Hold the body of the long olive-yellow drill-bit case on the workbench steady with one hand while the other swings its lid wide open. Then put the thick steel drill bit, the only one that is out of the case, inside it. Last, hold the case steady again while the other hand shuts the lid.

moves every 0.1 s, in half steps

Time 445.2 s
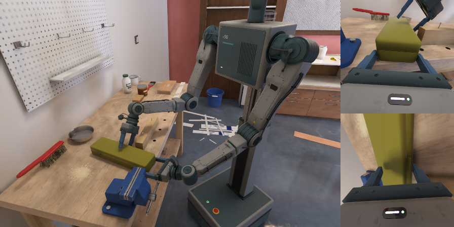C530 R435674457472579445536562570076e528644532 L468683432412516545546500589099e595648445

R510464525509502500500
R503464521517502497515
R489470508529502495500
R478480496538502490524 L504498497
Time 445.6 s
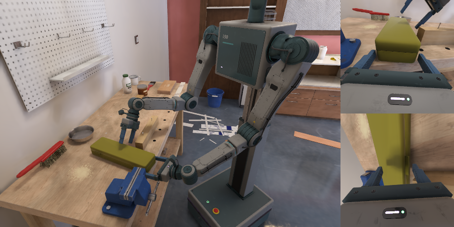C530 R435668461473583452538555574076e527644531 L468683432412516545546500589109e595648445

R469488487544504488500 L512496493
R468490484546504489532 L527492486
R468488484546504489500 L546482478
R471486486545504491514 L562470470
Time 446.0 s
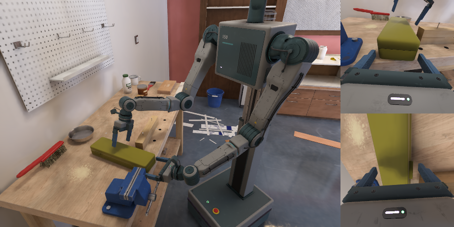C530 R430667458478594475542532585108e518636518 L471682430412516545546500589109e598649445

R470484488545504491500 L577454462
R473486487545504491500 L582440460
R474486489539504493500 L573442465
R480488490529502495500 L558452473
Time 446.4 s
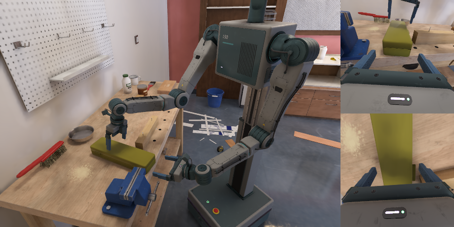C530 R425666456483599500545508589110e509624505 L484674424412516545546500589109e610651444

R488492496518502495500 L535470484
hold
R501496503503500499500
hold
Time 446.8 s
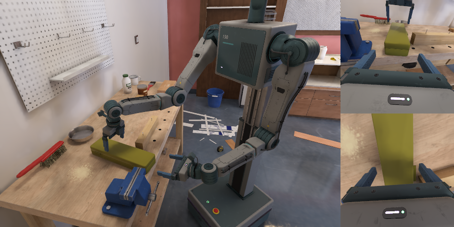C530 R423665455485599508546500589110e506620502 L488670421412516545546500589109e614652442

R502496501
hold
R500504500
R499518502
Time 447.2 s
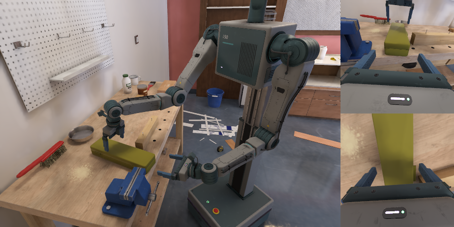C530 R423665455485599508546500589110e506620502 L488670422412516545546500589109e614652442

R496538503
R495552506
R492562507
R492566507
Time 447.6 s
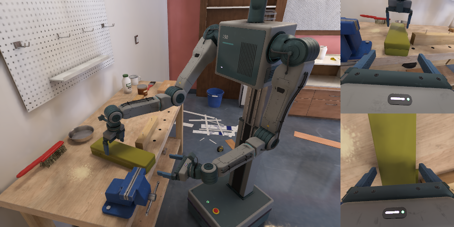C530 R422673456485599508546500589110e505620502 L488670422412516545546500589109e614652442

R492560507
R495550506
R497532505
R500516504
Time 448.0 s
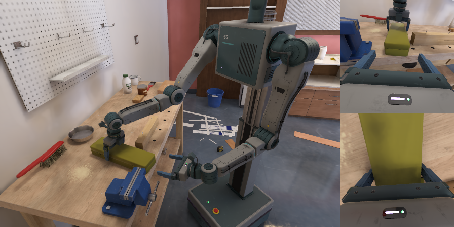C530 R420682456485599508546500589110e503618503 L488670422412516545546500589109e614652442

R501504503
hold
R502498501500500500470
hold
hold
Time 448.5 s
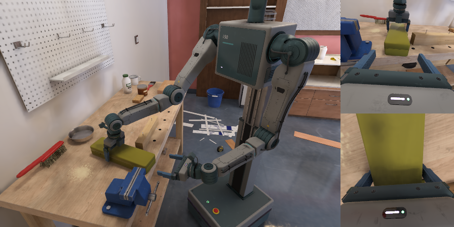C530 R420683457485599508546500589110e503618503 L488670422412516545546500589109e614652442

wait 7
R502494501
hold
hold
R504484502
R504474502
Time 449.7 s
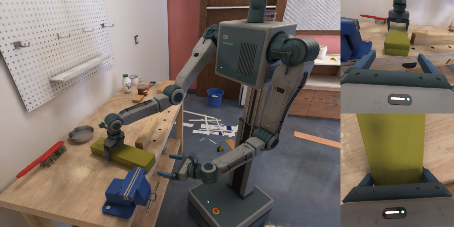C530 R420683457485599508546500589100e503618503 L488670422412516545546500589109e614652442

R504458502
R503450499
R504448500
R504456500
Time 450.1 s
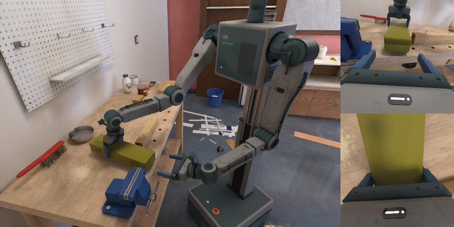C530 R420677457485598508546500589100e504619503 L488670422412516545546500589109e615652442

R504470502
hold
hold
hold
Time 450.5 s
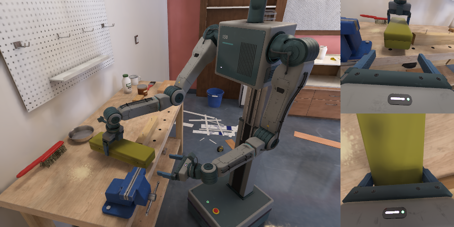C530 R420674457485598508546500589100e504619503 L488670422412516545546500589109e614652442

hold
R503470508
R503446517498502499500
R505418536498508499500
R506408556498514499500
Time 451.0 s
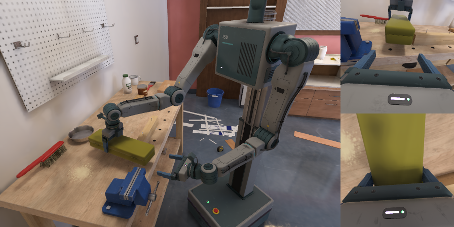C530 R420668459485599508547500588100e505620504 L488670421412516545546500589109e614652442

R508418582500520500500
R509440603500522500500 L504496502
R510462619501526498500
R509474625501528498500
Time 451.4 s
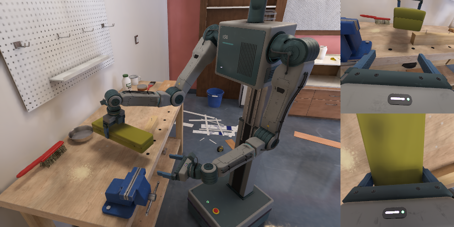C530 R421658474486598510557500582100e505625513 L488670422412516545546500589109e615652442

R509480627501530498500
R509484627500530500500
R511488626498530499500
R511488626498528499500
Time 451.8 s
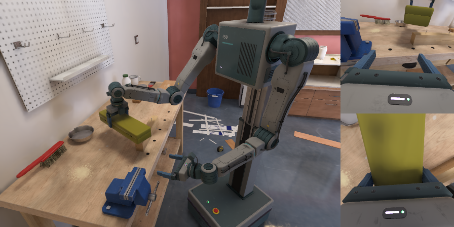C530 R422656495488599512570500571100e504631529 L488670422412516545546500589109e615652442

R511490626500528500500
R509492625500528500500
R509496625501530498500
R509496625501528498500
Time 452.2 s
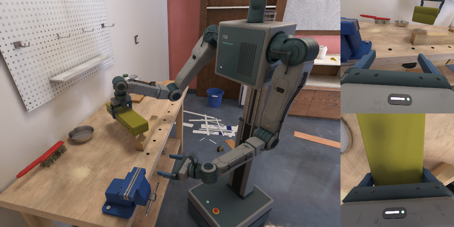C530 R423655516490599514581500559100e504633548 L488670422412516545546500589109e615652442

R510498623500528500500
R512498624500528500500
R510500623500528500500
R510502623500528500500
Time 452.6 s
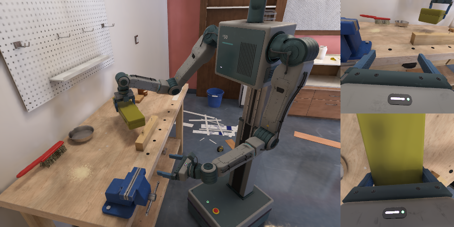C530 R424656536493599515590500544100e505631568 L488670422412516545546500589109e614652442

R511506622500528500500
R511510622500530500500
R512516620500528500500
R511524617498526499500
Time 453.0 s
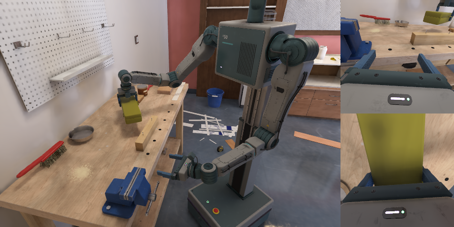C530 R425659557495598517596500528100e507625587 L488670422412516545546500589109e614652442

R510546601498522499500
R507568580500518500500
R506582552500512500500
R505582529499508502500
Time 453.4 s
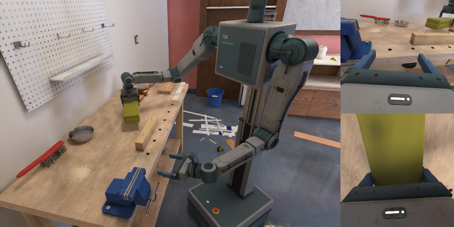C530 R426670572498598517599499517100e511622597 L488670422412516545546500589109e614652442

R505568512
R504552504
R504534500
R505524498499500502510
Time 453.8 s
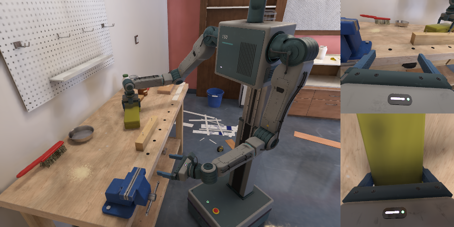C530 R426681574498598517599500515100e513625596 L488670422412516545546500589109e614652442

R505512498
hold
R503496499
R503494499
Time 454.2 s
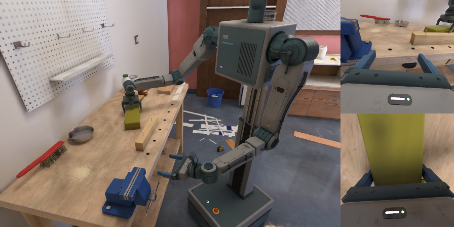C530 R426683574497599517599500515110e513626595 L488670422412516545546500589109e614652442

R502478496
R504456493
R504428488
R508408484
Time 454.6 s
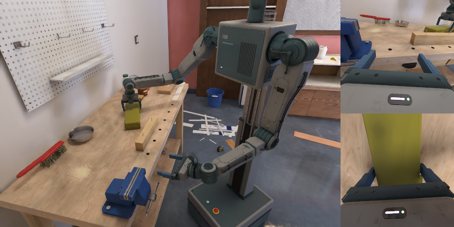C530 R426678573497598517599500515110e513624597 L488670422412516545546500589109e614652442

R521392484
R533388487
R538400490
R537422494
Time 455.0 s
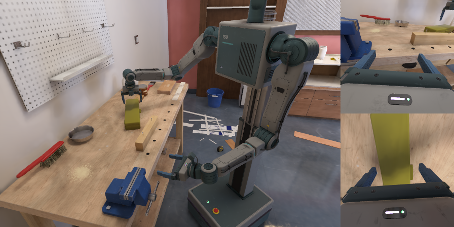C530 R430660571497598517599501515110e511619603 L488670422412516545546500589109e614652442

R524452496
R514476498
hold
hold
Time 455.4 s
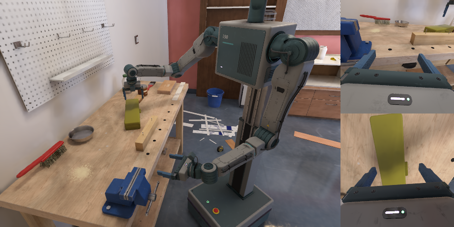C530 R433655570497598517599500515110e511616607 L488670422412516545546500589109e614652442

hold
hold
hold
R503496499
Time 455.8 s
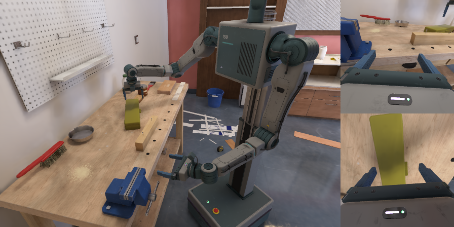C530 R433655570497599517599500515110e511616607 L488670422412516545546500589109e614652442

hold
R504496497
R504496497
hold
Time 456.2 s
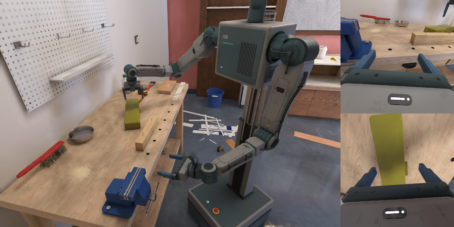C530 R433655570497599517599500515110e511616607 L488670422412516545546500589109e614652442

hold
hold
hold
hold
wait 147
done
